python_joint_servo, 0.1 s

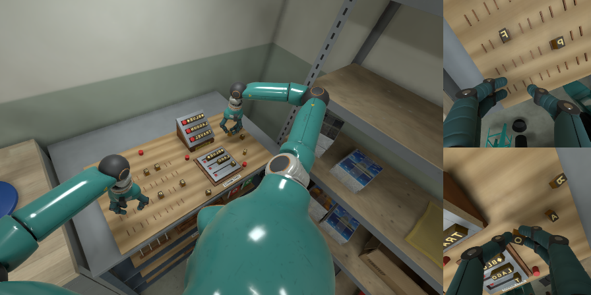R joints 61 106 -60 106 -77 75 -28, 375 -490 940, -2 -1 -100, -70 -71 2, 12, tips 0 -16 145, 12 10 145, -12 17 147. L joints 107 51 -85 112 -82 78 -53, 408 69 952, 0 0 -100, -71 -71 0, 32, tips 0 25 146, 12 -24 146, -12 -24 147. Torso joints 464. Base. Camera 53 199 1657, 30 -59 -75, -81 -58 14
right.servo_j([1.071, 1.856, -1.040, 1.853, -1.350, 1.315, -0.489])
right.gripper.move(0.012)
right.move_thumb(0.000, -0.016, 0.145)
right.move_index(0.012, 0.010, 0.145)
right.move_middle(-0.012, 0.017, 0.147)
left.servo_j([1.863, 0.882, -1.487, 1.951, -1.432, 1.370, -0.918])
left.gripper.move(0.032)
left.move_thumb(0.000, 0.025, 0.146)
left.move_index(0.012, -0.024, 0.146)
left.move_middle(-0.012, -0.024, 0.147)
torso.move(0.464)
base.move(0.000, 0.000, 0.000)

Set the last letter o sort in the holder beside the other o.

right.servo_j([1.073, 1.838, -1.008, 1.927, -1.350, 1.348, -0.807])
right.gripper.move(0.000)
right.move_thumb(0.000, -0.010, 0.142)
right.move_index(0.012, 0.011, 0.144)
right.move_middle(-0.012, 0.009, 0.144)
left.move_thumb(0.000, 0.026, 0.146)
left.move_middle(-0.012, -0.023, 0.146)
